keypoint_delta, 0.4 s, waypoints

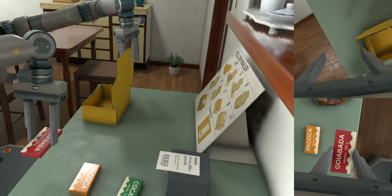R -276 429 573, -3 98 -20, -98 0 17, 55. L -63 385 1129, 11 99 -2, -47 4 -88, 100. Base. Camera 541, 2 45 89, 100 -4 0

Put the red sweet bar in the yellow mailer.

R530497610511499533534499469 L500500500
